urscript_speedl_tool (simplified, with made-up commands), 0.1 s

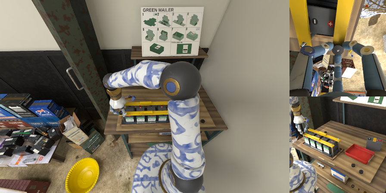R -150 559 371, 1 100 0, -33 0 -94, 25, tips 0 -20 147, 18 10 147, -18 11 147. Base. Camera 1548, 0 74 67, 100 0 0

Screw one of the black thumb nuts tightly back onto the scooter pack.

speedl(in_tool([0.000, 0.000, 0.000, -0.03, 0.00, 2.00]), a=5)
rq_move(239)
set_thumb([0.000, 0.030, -0.022])
set_index([-0.041, -0.024, -0.023])
set_middle([0.039, -0.021, -0.028])
set_base([0.000, 0.000, 0.00])
